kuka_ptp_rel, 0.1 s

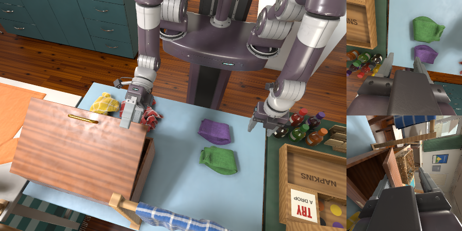R joints 1 7 51 109 -1 -57 -90, 533 -193 1088, 93 0 -36, 36 0 93, 76. L joints 7 38 -14 137 -1 18 -6, 376 227 1004, 1 1 -100, 0 -100 -1, 56. Torso joints 793. Base. Camera 816 18 1657, -53 -13 -84, -26 96 1

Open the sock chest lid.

R: PTP_REL {A1 -0.24, A2 -0.24, A3 -2.11, A4 -0.91, A5 0.83, A6 4.17, A7 -0.24}
R: GRIP(75.3)
L: PTP_REL {A1 0.00, A2 -0.06, A3 0.01, A4 0.07, A5 0.00, A6 -0.04, A7 -0.01}
